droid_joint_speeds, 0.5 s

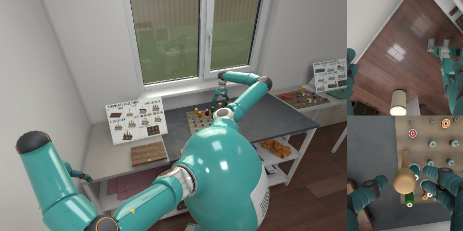R joints 97 137 -88 104 110 -83 -54, 252 -614 184, 0 0 -100, 74 67 0, 47, tips 0 -33 145, 12 32 147, -12 32 147. L joints 68 129 -29 101 -54 106 -80, 315 484 359, 0 0 -100, 0 -100 0, 126, tips 0 75 145, 12 -74 147, -12 -74 147. Torso joints 429. Base. Camera -195 528 892, 52 -65 -56, -80 -60 -6

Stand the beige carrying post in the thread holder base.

[0.00, 0.00, 0.00, 0.00, 0.00, 0.00, 0.00, 0.76, 0.000, 0.019, 0.000, 0.000, -0.019, 0.000, 0.000, -0.019, 0.000, 0.00, 0.00, 0.00, 0.00, 0.00, 0.00, 0.00, 0.00, 0.000, 0.000, 0.000, 0.000, 0.000, 0.000, 0.000, 0.000, 0.000, 0.000, 0.000, 0.000, 0.000]
